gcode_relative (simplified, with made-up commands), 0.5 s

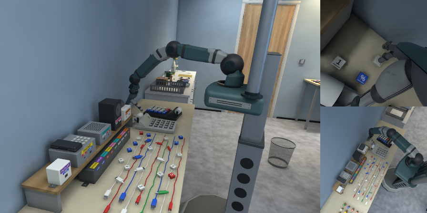R 665 -42 862, -52 -8 -85, 84 9 -53, 96, tips 26 -10 124, 25 139 102, 10 115 123. Base. Camera -61 1110 1373, 40 -86 -32, -90 -43 5

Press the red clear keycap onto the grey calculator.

M100 (middle) -15.5 4.3 -3.1
